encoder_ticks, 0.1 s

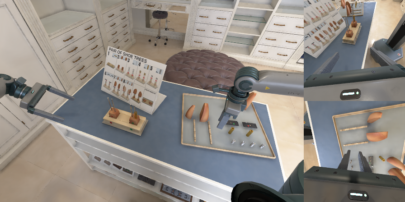R joints 75 85 -91 127 -101 78 -2, 402 -469 115, 0 0 -100, 70 -71 0, 33. L joints 76 29 -90 35 139 -90 72, 720 219 134, -24 -75 -62, -95 30 0, 128. Torso joints 815. Base. Head -19 46. Camera 132 -28 681, 65 -23 -72, -33 -95 0
2903,3021,1009,3488,901,2934,2021,33,2916,2377,1022,2448,3630,1023,2870,128,815,0,0,2048,1831,2570

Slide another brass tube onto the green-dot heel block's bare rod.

2884,3079,1011,3437,913,2908,1920,33,2916,2375,1022,2446,3630,1022,2869,128,815,0,0,2048,1831,2570
